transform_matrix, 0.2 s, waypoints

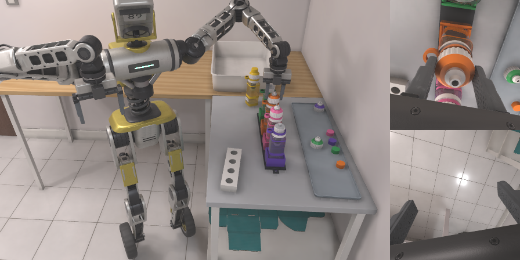R 348 -204 365, 0 0 -100, 0 100 0, 110. L 235 522 193, 0 0 -100, 55 83 0, 49. Base. Camera 1237 -276 903, -75 32 -58, 40 92 -2
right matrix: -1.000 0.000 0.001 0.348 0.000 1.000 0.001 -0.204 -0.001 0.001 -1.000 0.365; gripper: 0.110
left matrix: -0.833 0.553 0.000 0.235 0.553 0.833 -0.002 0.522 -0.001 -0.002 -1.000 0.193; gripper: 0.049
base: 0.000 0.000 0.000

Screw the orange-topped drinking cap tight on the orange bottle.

right matrix: -1.000 0.000 0.000 0.348 0.000 1.000 0.001 -0.204 0.000 0.001 -1.000 0.365
left matrix: -0.551 0.835 -0.001 0.234 0.835 0.551 -0.002 0.522 -0.001 -0.001 -1.000 0.193; gripper: 0.039
